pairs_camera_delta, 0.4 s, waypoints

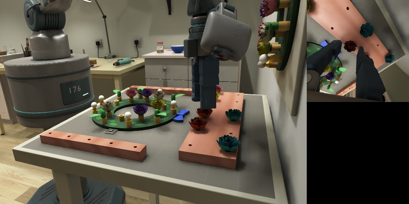R 116 2 499, 6 97 22, 13 22 -97, 44. Camera 1024, -5 -95 -31

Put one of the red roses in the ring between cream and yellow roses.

position x=+2 y=+27 z=+12
